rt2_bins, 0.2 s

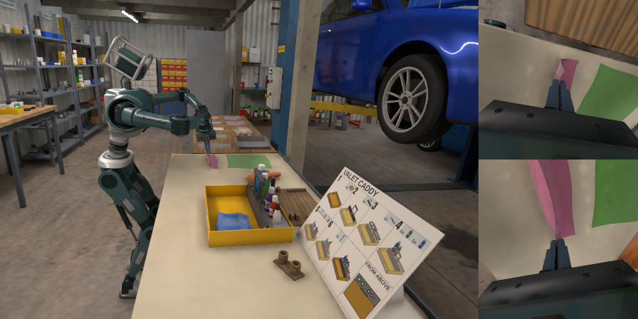R 468 -105 96, 14 0 -99, 99 -1 14, 2. L 467 98 95, 13 -1 -99, 99 0 13, 2. Base. Camera 361 -1726 588, 17 93 -31, 99 -16 4

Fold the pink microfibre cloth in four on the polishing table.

0 120 128 121 127 119 128 255 120 128 121 127 119 128 255 128 128 128
